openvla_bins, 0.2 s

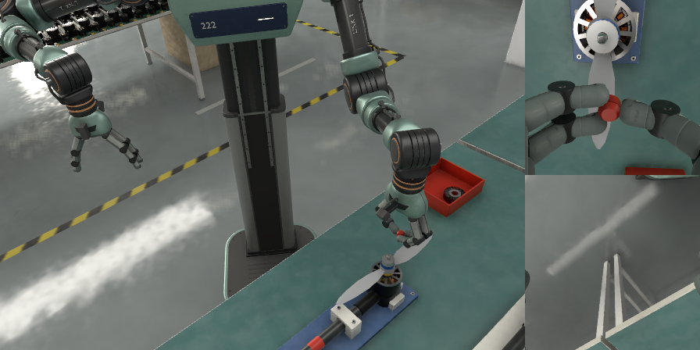R -374 -28 993, 10 76 64, 99 -10 -3, 126, tips 0 -75 146, 12 74 147, -12 74 147. L 295 131 890, 10 76 64, -59 -47 65, 7, tips 0 13 129, 12 -11 131, -12 -11 130. Base. Camera 868, -10 -77 -64

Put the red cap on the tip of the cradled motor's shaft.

128 128 128 128 128 128 255 128 128 128 128 128 128 128 128 128 113 143 119 128 128 128 0 128 128 128 128 128 128 128 128 128 128 128 128
